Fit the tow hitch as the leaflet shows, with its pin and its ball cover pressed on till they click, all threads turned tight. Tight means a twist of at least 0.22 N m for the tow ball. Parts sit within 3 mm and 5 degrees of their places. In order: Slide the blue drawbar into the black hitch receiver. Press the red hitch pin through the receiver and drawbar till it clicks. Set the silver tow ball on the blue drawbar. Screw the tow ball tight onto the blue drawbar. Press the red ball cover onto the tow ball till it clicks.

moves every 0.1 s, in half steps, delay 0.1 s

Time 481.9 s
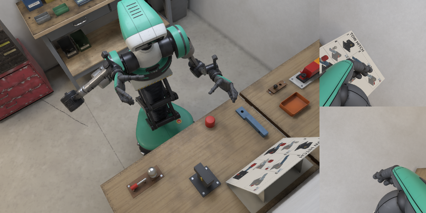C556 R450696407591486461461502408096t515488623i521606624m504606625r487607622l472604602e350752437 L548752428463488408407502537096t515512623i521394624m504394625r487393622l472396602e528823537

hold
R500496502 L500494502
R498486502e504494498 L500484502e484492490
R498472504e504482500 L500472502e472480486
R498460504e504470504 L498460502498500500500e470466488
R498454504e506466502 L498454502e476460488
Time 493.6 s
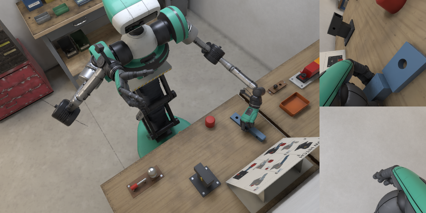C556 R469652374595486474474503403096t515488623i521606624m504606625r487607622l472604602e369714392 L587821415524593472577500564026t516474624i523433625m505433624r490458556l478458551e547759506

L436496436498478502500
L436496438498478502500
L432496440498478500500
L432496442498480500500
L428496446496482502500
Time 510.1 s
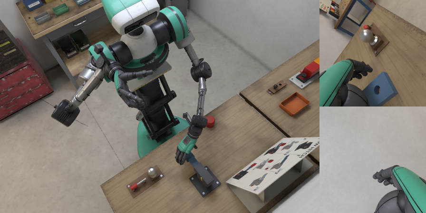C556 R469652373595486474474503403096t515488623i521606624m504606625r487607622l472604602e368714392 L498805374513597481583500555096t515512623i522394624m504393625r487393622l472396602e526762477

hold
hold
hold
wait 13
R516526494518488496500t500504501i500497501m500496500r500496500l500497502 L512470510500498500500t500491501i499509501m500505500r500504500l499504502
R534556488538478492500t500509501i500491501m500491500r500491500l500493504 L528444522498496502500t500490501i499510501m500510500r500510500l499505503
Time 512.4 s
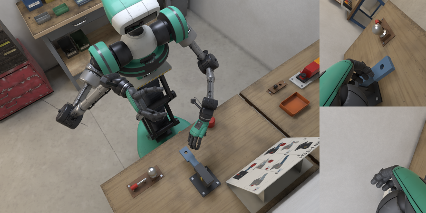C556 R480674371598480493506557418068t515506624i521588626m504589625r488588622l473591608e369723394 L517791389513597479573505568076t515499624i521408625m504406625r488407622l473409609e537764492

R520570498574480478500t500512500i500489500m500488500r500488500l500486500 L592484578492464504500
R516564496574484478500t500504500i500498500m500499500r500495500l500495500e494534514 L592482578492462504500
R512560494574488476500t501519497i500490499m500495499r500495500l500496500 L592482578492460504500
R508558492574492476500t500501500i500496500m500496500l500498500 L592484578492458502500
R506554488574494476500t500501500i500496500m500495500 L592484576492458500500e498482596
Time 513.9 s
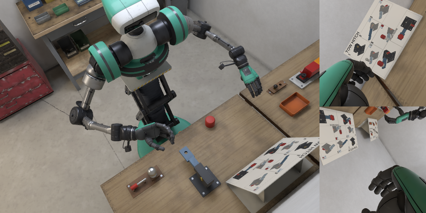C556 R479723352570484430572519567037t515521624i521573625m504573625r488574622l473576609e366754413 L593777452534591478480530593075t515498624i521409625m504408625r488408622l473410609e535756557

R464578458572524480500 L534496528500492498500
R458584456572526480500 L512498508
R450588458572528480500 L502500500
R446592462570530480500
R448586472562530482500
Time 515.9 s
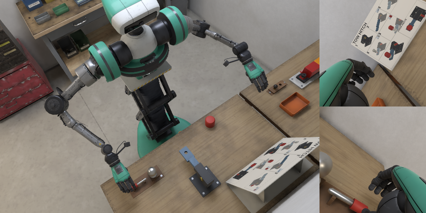C556 R425807339522591466549459423037t515521624i521573625m504573625r488574622l473576609e345728416 L599776457536591479476531592075t515498624i521409625m504408625r488408622l473410609e533755559

R510516498500498500500
R514530498t500503500i500496500m500496500r500495500l500495500
R508544500t500504500m500495500
R502544502i500496500
R500524502t500503500m500499500
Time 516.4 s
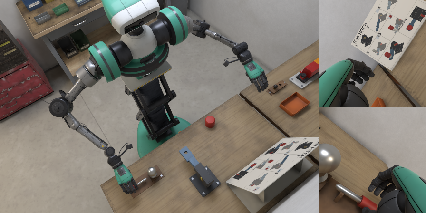C556 R427814338522591466550459424031t515524624i521570625m504569625r488570622l472572609e347735417 L599776457536591479476531592075t515498624i521409625m504408625r488408622l473410609e533755559

Rt500499500
Rt500502500i500498500m500499500
R500500500t500509498i500495499m500497499r500494500l500494500
R500500500t500502500i500497500m500496500r500496500l500496500
Rt500502500i500496500m500496500r500495500l500495500
Rt500496501m500496501r500495500l500495500
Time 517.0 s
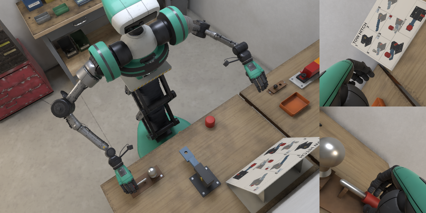C556 R427816338522591466550459424022t515529623i521565625m504566625r488565622l472567609e348738418 L599776457536591479476531592075t515498624i521409625m504408625r488408622l473410609e533755559

Ri500496500m500495500r500495500
Ri500496500m500501500r500494500l500495500
Ri500496500r500494500l500495500
Ri500496500r500494500
Rt500508499i500497499m500496499r500499500l500498500
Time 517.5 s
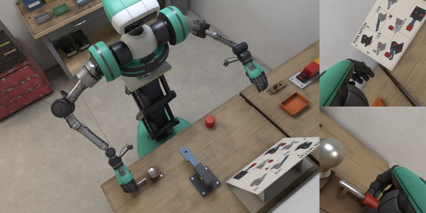C556 R427816338522591466550459424023t515525624i521561625m504565625r488558622l472560609e348738418 L599776457536591479476531592075t515498624i521409625m504408625r488408622l473410609e533755559

Rt501516496i500493497m500494498
Rt502523493i499489496m500492498
Rt501516496i499491497m500495499r500498499
Ri499489496r500497498
Rt502515495i499487495r501496498
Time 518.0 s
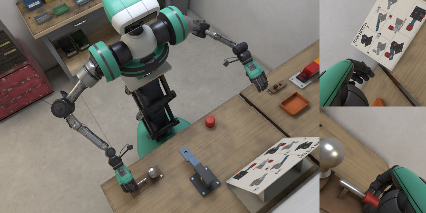C556 R427816338522591466550459424016t515530623i521561626m504562625r487557622l472558609e348738418 L599776457536591479476531592075t515498624i521409625m504408625r488408622l473410609e533755559

Rt502517494i499486494m500495498
hold
Rt502519494i500484495m500494498l500498500
R500490500
R504460498
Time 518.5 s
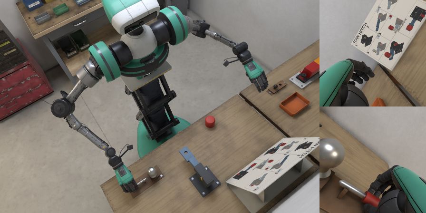C556 R427816338522591466550459424016t515531623i521561625m504561625r488555621l472558609e348738418 L599776457536591479476531592075t515498624i521409625m504408625r488408622l473410609e533755559

R516432494t502515496i499488496r500499500
R540418492500498500500t502514496i499489496m501495499
R566424488t502517495i499488495
R588444486t502519494i499487495m501494498r500499500
R600466484t502521493i499486495r500498499
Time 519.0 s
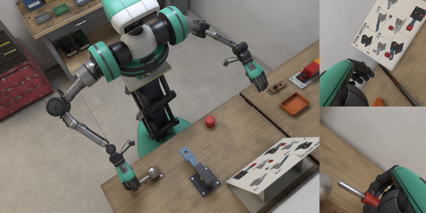C556 R435800337522591466550459424017t515529624i521560626m504561626r488555621l472556609e348730413 L599776457536591479476531592075t515498624i521409625m504408625r488408622l473410609e533755559

R606480484
R606488484
R606494484498498502500r500499500
R606500484
R606506486
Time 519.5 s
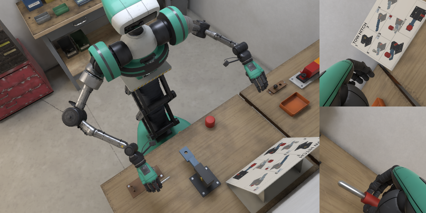C556 R462795332522592466551460424016t515530624i522560626m505561625r488554621l472556609e366744405 L599776457536591479476531592075t515498624i521409625m504408625r488408622l473410609e533755559

R602512486
R600524486e598530488
R590530492
R574528502
R552518508
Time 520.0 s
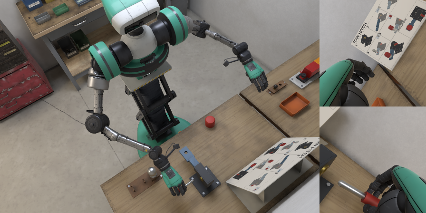C556 R490800327521592466551460424016t515530624i522560626m505561625r487554621l472556609e392754400 L599776457536591479476531592075t515498624i521409625m504408625r488408622l473410609e533756559

R524508506
Ri498485494m500493497
hold
hold
hold
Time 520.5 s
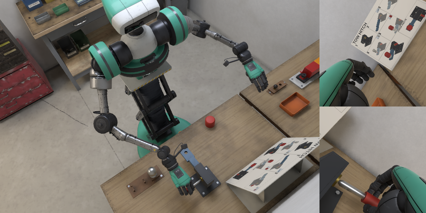C556 R497802328522591465551459424016t515530624i520560625m504561625r487554621l472556609e399756401 L599776457536591479476531592075t515498624i521409625m504408625r488408622l473410609e533755559

R498502502502502496500
R496504504506502492500
R502504508
R510500510
R516498510
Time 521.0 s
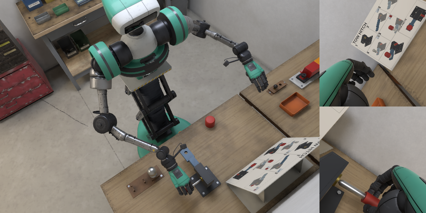C556 R497803329525591467549459423016t515530624i520560625m504561625r487553621l472556609e399757402 L599776457536591479476531592075t515498624i521409625m504408625r488408622l473410609e533755559

R516498510
R510500506
R502500502
hold
Rt502521493m500493497r500501501
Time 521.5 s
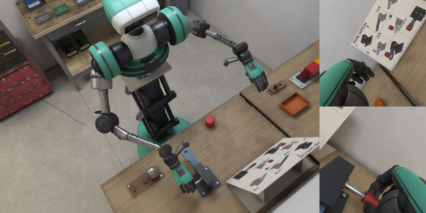C556 R500803331524591467549459423016t515530624i520560625m504561625r487553621l472556609e401757403 L600776457536591479476531592075t515498624i521409625m504408625r488408622l473410609e533755559

R500498502t503526490i500482493m500492496r500500501
R506498506t505540481i500475488m500487494r500498500
R512500508t506544476i499472486m501486493r500499500
R516500510t506545475i499470485m501484492r501496499l500499500
R516498512m501484493
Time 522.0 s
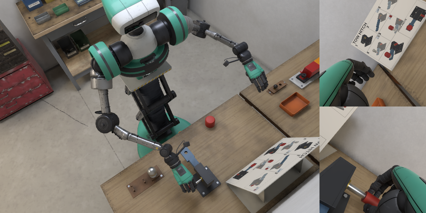C556 R501803332524591467549459423015t515531624i520560625m503561625r487553622l472556609e402758403 L599776457536591479476531592075t515498624i521409625m504408625r488408622l473410609e533755559

R518498514
R524498518r500499500
R526498518
R530496520
R534496524t507544476m502483492r500501500e520500502
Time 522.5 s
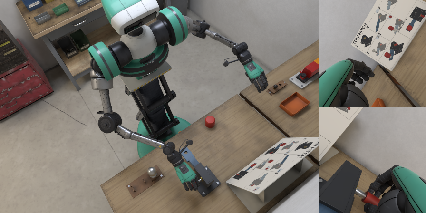C556 R504803334524591467548459422015t514531623i521560626m503561626r487553622l472555609e405759404 L599776456536591479476531592075t515498624i521409625m504408625r488408622l473410609e533755559

R534498526e520498502
R534496526m502483491r500499499e520502504
R532496524m502482491r501497499e520504504
R524498518
Rt508545475i499472487m501484493r501495498
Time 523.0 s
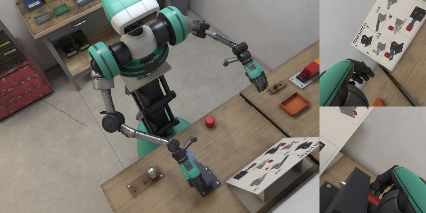C556 R509803337523591467548459422015t514531623i521560626m504561626r487554622l472555609e409759404 L599776456536591479476531592075t515498624i521409625m504408625r488408622l473410609e533755559

R514498512
R506498508r501497498
R500498502
R498498500
R498498500t507544475i499470486m500483492r501494497
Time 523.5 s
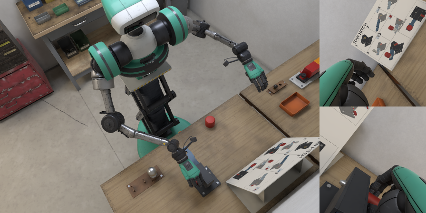C556 R509803337524591467548459422015t514532623i520561626m505562626r487554622l472555609e408759404 L599776457536591479476531592075t515498624i521409625m504408625r488408622l473410609e533755559

hold
R500498500
Rr500498499
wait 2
Rt505544475r500500501
R498498498
hold
Rr500504501
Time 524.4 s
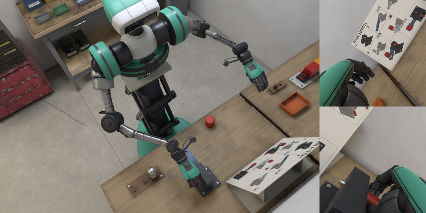C556 R509803337525591467548459423015t515532623i522561626m505562626r488550621l472555609e407759404 L599776457536591479476531592075t515498624i521409625m504408625r488408622l473410609e533755559

hold
hold
Rt502525490i498484494m500491496r500499500
R496496500t500499500i500499500m500499500r500498500
Ri500501500m500501500r500499500l500501500
R494492500t500499500i501502500m500502500r500501500l500502500
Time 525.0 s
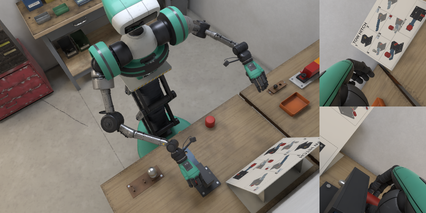C556 R509803337525591467548459423018t516530624i521562627m505562626r487552622l472555609e407759404 L600776457536591479476531592075t515498624i521409625m504408625r488408622l473410609e533755559

R482470504t500499500m500502500r500502500l500503500
R474444506498498500500t500500499
R488428500482486498500t500495499i500506499m500506499r500509500l500508500
R512420492464472498500t499491500i499511499m500510499r500518500l500513501
R532414494450460498500t499486501i499515499m500514499r500522500l500519501e480476482
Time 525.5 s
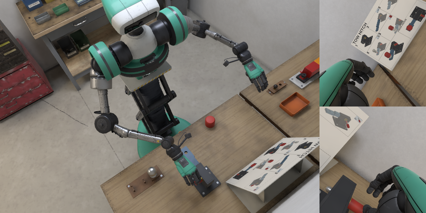C556 R505790337528588461553452430025t516526623i522566626m505567626r487558622l472562609e400757402 L599776457536591479476531592075t515498624i521409625m504408625r488408622l473410609e533755559

R544412504440452500500t500484501i499516500m500516500r500521500l498520500e484476482
R542420518438448502500t500485501i500515500m500515500r500515500l500517500e486480486
R536430530438446506500r500513500l502511499
R530442540438446510500
R524456550440446512500l501502499
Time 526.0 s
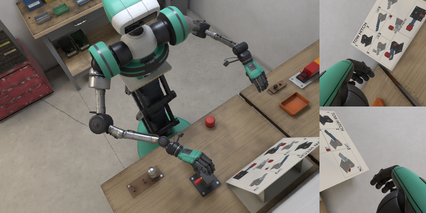C556 R517767340550559437574433495067t515506625i521588626m505588626r487587622l472588610e396751398 L599776457536591479476531592075t515498624i521409625m504408625r488408622l473410609e533755559

R518470558442444516500
R508486560442444520500l499504499
R498502562444444524500
R488516562446444528500
R474530556446444530500
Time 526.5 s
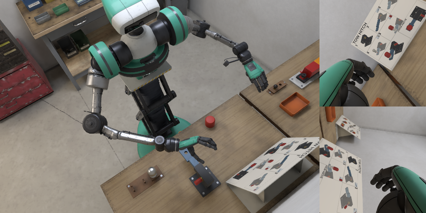C556 R520763357573538443568465564068t515505625i521588626m505589625r487589622l473590609e391743393 L599776457536591479476531592075t515498624i521409625m504408625r488408622l473410609e533755559

R462540550448444534500
R448552540450446538500
R436558530452448542500
R422564518454448548500
R408564506456450552500
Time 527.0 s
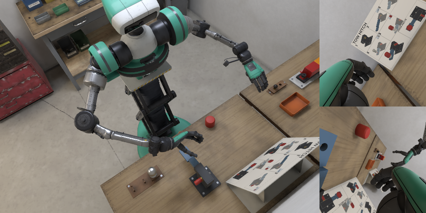C556 R507776369583543464528522593068t515505625i521588626m505589625r487589622l473591609e387731389 L599776457536591479476531592075t515498624i521409625m504408625r488408622l473410609e533755559

R394562492460452554500
R384556478462456558500
R378544468466460560500
R374532462468464560500
R374520456472470558500
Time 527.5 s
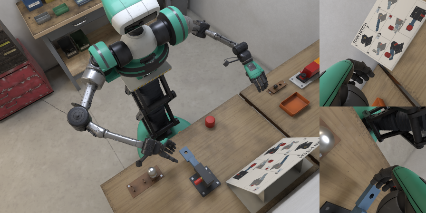C556 R476792366565573476469553579068t515505625i521588626m505589625r487589622l473591609e383720387 L599776457536591479476531592075t515498624i521409625m504408625r488408622l473410609e533755559

R378508454476476556500
R396498462482482550500
R422492470486488538500
R458494482492494522500
R486498494
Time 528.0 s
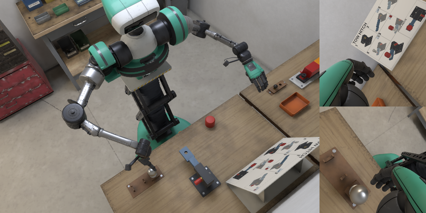C556 R448793356535589471434545560068t515505625i521588626m505589625r487589622l473591609e380714388 L599776457536591479476531592075t515498624i521409625m504408625r488408622l473410609e533755559

hold
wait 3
R502500500
R504502502
hold
R500500500
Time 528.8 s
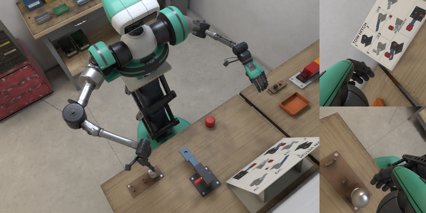C556 R447794356533590471433544560068t515505625i521588626m505589625r487589622l473591609e380714388 L599776457536591479476531592075t515498624i521409625m504408625r488408622l473410609e533755559

hold
hold
R492516506
R486534510
R494546502498500502500
R510552492t500502500i500498500m499497500r500498500l500497501
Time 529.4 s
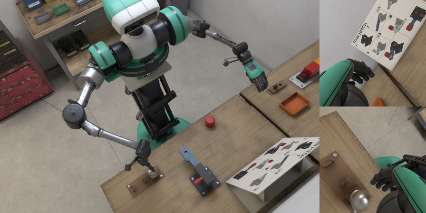C556 R446797357533590471433544560068t515505625i521588626m505589625r487589622l473591609e379715388 L599776457536591479476531592075t515498624i521409625m504408625r488408622l473410609e533755559

R516550486t500504500i500495500m499495500r500496500l500495500
R516540488r500496500l500496500
R508522494t500504500i500496500m500496500r500495500l500497500
Rt500503500m500499500r500497500
Rt501516498i499492499m500495499l500499500
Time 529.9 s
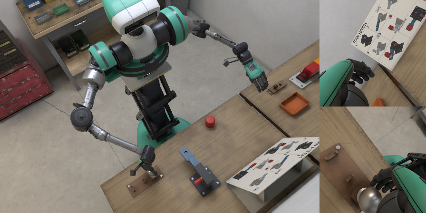C556 R449809354532590471433544560060t515509625i521584625m504584626r487585622l473586609e386720387 L600776457536591479476531592075t515498624i521409625m504408625r488408622l473410609e533755559

Rt500503500i500497500m500497500r500497500l500497500
Rt500504500i500495500m500495500r500495500l500496500
Rt500497500i500495500m500495500r500495500l500496500
Ri500495500m500495500r500495500l500496500
Ri500495500m500495500r500495500l500496500
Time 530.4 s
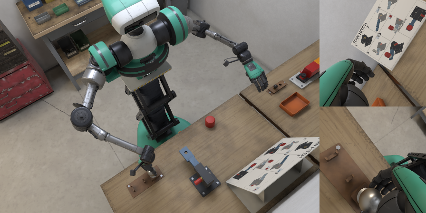C556 R448808354532590470433544560046t515516624i521576625m504578625r487579622l473581609e386720387 L599776457536591479476531592075t515498624i521409625m504408625r488408622l473410609e533755559

Ri500501500m500495500r500495500l500496500
Rt500508499i500496499m500498499r500494500l500494500
Rt502528495i500486497m501494498l500495500
Rt504543486i499477494m501489496
Rt505546481i499474492m501486495
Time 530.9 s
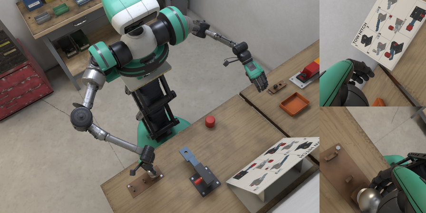C556 R448809354532590470433544560042t515518624i521574625m504574625r488571622l473573609e386720387 L599776457536591479476531592075t515498624i521409625m504408625r488408622l473410609e533755559

Rt505546481i499471491m500483495r500499500l500499500
Ri499470491m500482495r500497500l500497500
Rt504545481
Rt504542483i498472492m501483495
Rt503536488i498476494m501486496
R502496502t503533489i498478494m501487496
R510472506
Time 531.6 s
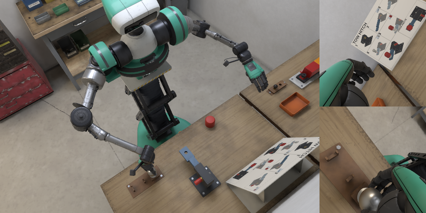C556 R448808354533590470433544559040t516520624i522574626m503574626r488567622l472570609e385720387 L599776457536591479476531592075t515498624i521409625m504408625r488408622l473410609e533755559

R522446510500496500500t502533489
R548432522500484498500t503537487i499475493m501485495
R570430536500474500500t503542483i499472491m501483494
R584440542500466500500t504546480i499470490m501482494
R588454542500462500500
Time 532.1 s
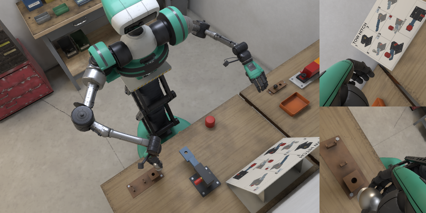C556 R460795360536590475425544550039t515520624i522574626m503575626r488567622l473570609e389716386 L599776457536591479476531592075t515498624i521409625m504408625r488408622l473410609e533755559

R590464542500460500500t505545480e570486494
R590466542500460500500e572484498
R588468544500462500500e574488502
R586470544500466498500e574492506
R572482538500476498500e562498508
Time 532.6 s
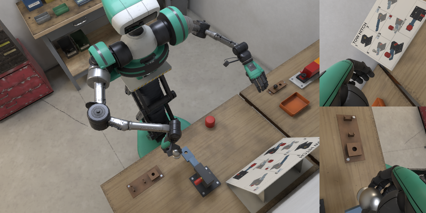C556 R485787372542590490412543519039t515521624i522574626m503575626r488567622l473570609e408713385 L599776456536591479476531592075t515498624i521409625m504408625r488408622l473410609e533755559

R552494528500486498500e548502508
R526500514500494500500e526504506
Re508500502
hold
hold
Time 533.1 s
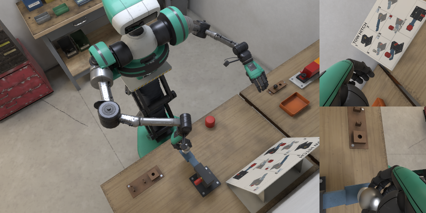C556 R495786376543590494411544511039t515521624i522574626m503575626r488567622l473570609e419713386 L600776456536591479476531592075t515498624i521409625m504408625r488408622l473410609e533755559

hold
hold
R500494502
hold
hold
R498494502
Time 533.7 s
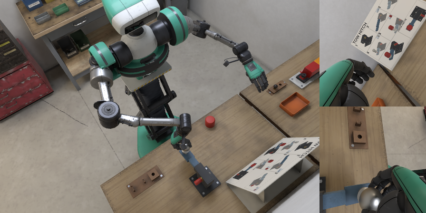C556 R495786376543590494411544511039t515521624i522574626m503575626r488567622l473570609e419713386 L599776457536591479476531592075t515498624i521409625m504408625r488408622l473410609e533756559

hold
hold
R498506498502500498500
R498514496
R496516496
R498510500500500498500
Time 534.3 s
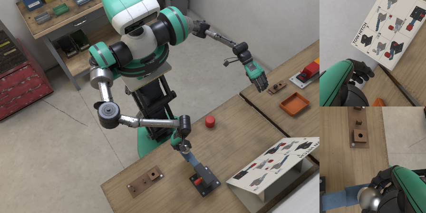C556 R495788376544590495411544511039t515521624i522574626m503575626r488567622l473570609e419714386 L599776457536591479476531592075t515498624i521409625m504408625r488408622l473410609e533756559

R498510502
R498508502
R498504500
hold
hold
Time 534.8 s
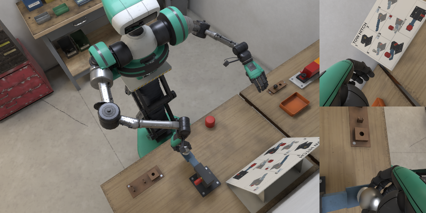C556 R495791376545589495412545511039t515521624i522574626m503575626r488567622l473570609e418716386 L599776457536591479476531592075t515498624i521409625m504408625r488408622l473410609e533756559

hold
R500502504500544502500t502524493i498484496m501490497
R502502508500590502500t501500500i500499500m500499500
R504502510500608500500t501499500i500501500m500501500r500501500l500501500
R506502508500608500500t501499500i501501500m500502500r500502500l500502500
R508500506500608500500t501499500i500502500m500502500r500503500l500503500
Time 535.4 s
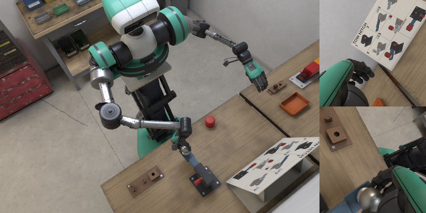C556 R495791376536589473430545555043t515518624i522576626m504576626r488567622l472570609e420718387 L599776457536591479476531592075t515498624i521409625m504408625r488408622l473410609e533756559

R508500506500608500500e504502502
R506500504500608500500t500502500i498498499m500496499r500505500l500505500
R506498502500608500500t500509499i499494499
R506500500500608500500t501518497i499489498m501494498r500499500l500499500
R508500498500608500500t502527493i499485497m501493498
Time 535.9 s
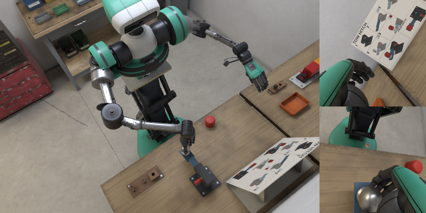C556 R495792376495589455510545589043t515518624i521577625m504576626r488573622l472575609e421719387 L599776457536591479476531592075t515498624i521409625m504408625r488408622l473410609e533755559

R508500496500608498500t503524494i499487498
R506498496500608498500t502517497i499491499m500495499r500500499
R506498494500610498500t500505500i500497500m500499500r500501500l500501500
R506500492500602500500t500499500i500501500m500501500r500502500l500502500
R504500494500562500500t500498500i500501500m500501500r500503501l500503500
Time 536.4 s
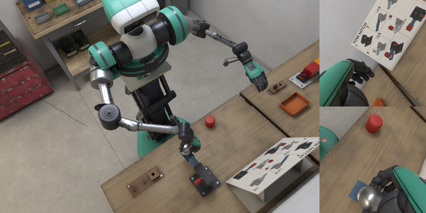C556 R496792376460590481581544538041t514520624i522576625m504576625r488571621l472572609e418719387 L599776457536591479476531592075t515498624i521409625m504408625r488408622l473410609e533755559

R502500498500522500500t500498500i500502500m500502500r500503500l500503500
Rt500498500i500502500m500503500r500504500l500504500
Rt501498500i500503500m500504500r500504500l500504500
Rt501498500i500502500
Rm500501500
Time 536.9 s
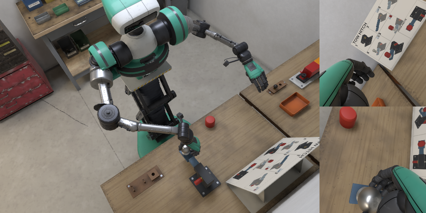C556 R496792376456590493589544514049t514516624i522579625m504579625r487576622l472578610e417719386 L599776457536591479476531592075t515498624i521409625m504408625r488408622l473410609e533755559

R498500500t500498500r500505500l500504500
Ri499500500
R498500500r500503500
hold
Rt501500500
hold
R498500502500474500500
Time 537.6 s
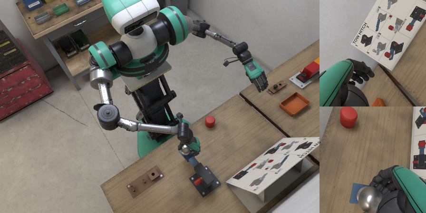C556 R496792376456590493588544514052t514514624i521580625m504580625r487581622l472582610e417719386 L599776457536591479476531592075t515498624i521409625m504408625r488408622l473410609e533755559

R498500506500426500500
R498500508500394500500e514500504
R498498508500382498500e518498502
R494498506500380498500
R492500504500382500500
